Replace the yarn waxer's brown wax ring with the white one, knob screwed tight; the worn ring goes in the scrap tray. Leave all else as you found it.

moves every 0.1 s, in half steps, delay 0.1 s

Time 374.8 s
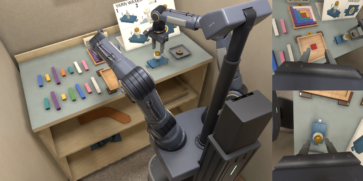C547 R522698516498600502433498575053e587638471 L463681479513582556598480506050e496629379

R537444468521500522500
R541452463525500525500
R544454461526500527500
R540458466522500524500
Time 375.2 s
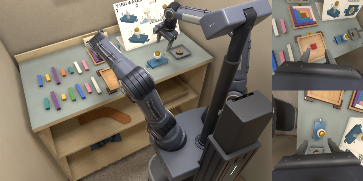C547 R530687510482597517436476573070e604629460 L463681479513581556598480506050e496629379

R533462470518500522500
R522474479511500514500
R512488488506500506500
R502496496
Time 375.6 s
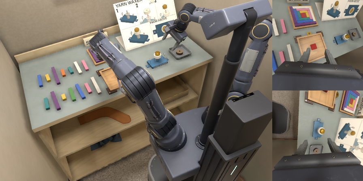C547 R535681505470591528440459569070e621627451 L463681479513581556598480506050e496629379

hold
hold
hold
hold
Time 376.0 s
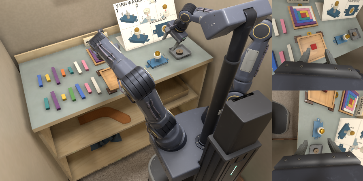C547 R535681505470591528440459569070e622627451 L463681479513582556598480506050e496629379

hold
hold
hold
hold
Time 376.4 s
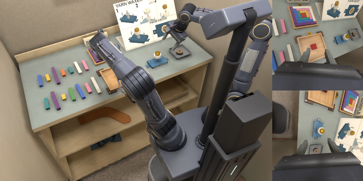C547 R535681505470591528440459569070e622627451 L463681479513582556598480506050e496629379

hold
hold
hold
hold
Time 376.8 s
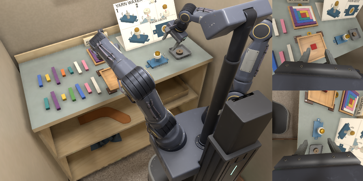C547 R535681505470591528440459569070e622627451 L463681479513582556598480506050e496629379

done
